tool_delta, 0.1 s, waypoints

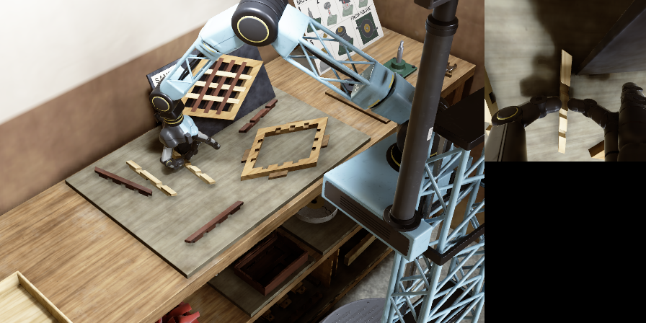R -178 1412 1699, 13 98 12, 73 -18 66, 8, tips 0 -18 158, 30 108 170, 0 13 160, -30 108 170. Camera 1450, 0 64 77, 100 0 0

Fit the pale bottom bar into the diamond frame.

R493497479500500499492t500507496i500501499m500491495r500492505
